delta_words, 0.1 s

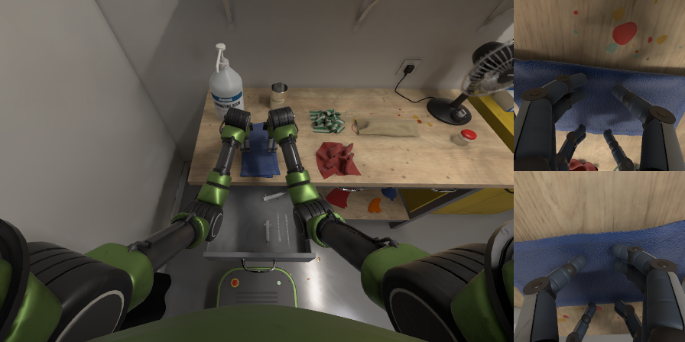R 61 699 573, -8 100 -1, 3 0 -100, 34, tips 0 -26 146, 12 25 147, -12 25 147. L -49 696 568, 8 100 0, -3 0 100, 34, tips 0 26 146, 12 -25 146, -12 -25 146. Base. Head 0 58. Camera 1635, 0 85 53, 100 0 0

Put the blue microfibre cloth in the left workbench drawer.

R left 1 down 2t500500500i500500500m500500500 L down 4 away 1 tipaway 0 open 1t500500500i500500500m500500500
